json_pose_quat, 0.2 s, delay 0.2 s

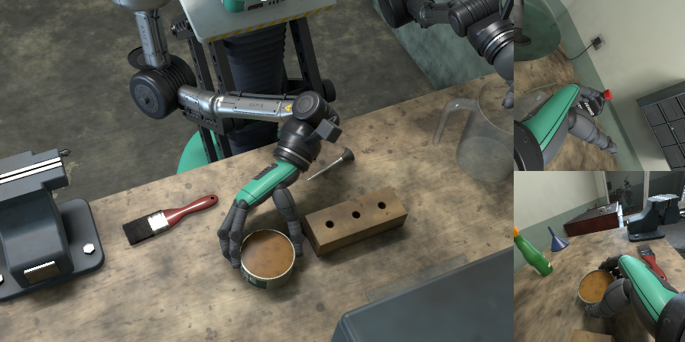R 507 -191 34, 78 -18 -60, -15 -98 9, 79, tips 15 1 125, 21 96 125, 4 95 125, -13 91 122, -27 92 108. L 541 199 220, 80 -60 9, -61 -78 16, 96, tips 15 12 123, 21 -106 124, 4 -106 125, -13 -107 122, -28 -104 102. Camera 856 -369 832, -51 23 -83, 38 93 2
{"right": {"position": [0.507, -0.191, 0.034], "rotation": [0.074, 0.893, -0.049, 0.441], "gripper": 0.079, "thumb": [0.015, 0.001, 0.125], "index": [0.021, 0.096, 0.125], "middle": [0.004, 0.095, 0.125], "ring": [-0.013, 0.091, 0.122], "little": [-0.027, 0.092, 0.108]}, "left": {"position": [0.541, 0.199, 0.220], "rotation": [0.289, 0.656, -0.163, 0.678], "gripper": 0.096, "thumb": [0.015, 0.012, 0.123], "index": [0.021, -0.106, 0.124], "middle": [0.004, -0.106, 0.125], "ring": [-0.013, -0.107, 0.122], "little": [-0.028, -0.104, 0.102]}}

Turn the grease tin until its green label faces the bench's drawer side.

{"right": {"gripper": 0.094, "thumb": [0.015, -0.008, 0.124], "index": [0.021, 0.102, 0.125], "middle": [0.004, 0.102, 0.125], "ring": [-0.013, 0.103, 0.122], "little": [-0.027, 0.103, 0.104]}}
